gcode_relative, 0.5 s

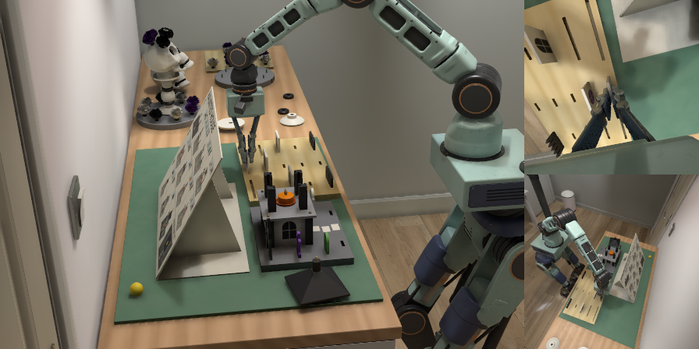R 554 -239 66, 1 0 -100, 100 5 1, 4. Base. Camera 637 1653 918, -6 -90 -43, -100 8 -4

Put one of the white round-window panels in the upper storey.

G91 G1 X-5.3 Y19.8 Z43.8 A0.0 B0.0 C0.0 S0.0
